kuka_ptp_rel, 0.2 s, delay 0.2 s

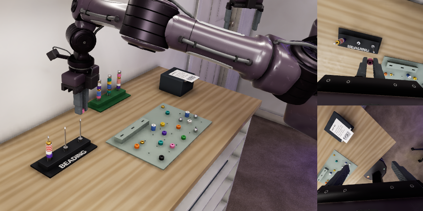R joints 138 23 -136 78 -80 47 155, 555 -229 1209, 0 0 -100, -43 -90 0, 110. L joints 113 52 -125 69 -79 19 131, 551 440 1030, 0 0 -100, 45 -89 1, 15. Torso joints 790. Base. Camera -205 831 1509, 65 -59 -47, -62 -77 11

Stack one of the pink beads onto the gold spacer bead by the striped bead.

R: PTP_REL {A1 0.00, A2 0.06, A3 -0.03, A4 0.01, A5 0.02, A6 -0.01, A7 -0.04}
L: PTP_REL {A1 -0.89, A2 0.69, A3 -0.65, A4 -6.09, A5 -0.84, A6 1.05, A7 -2.38}
L: GRIP(0.0)
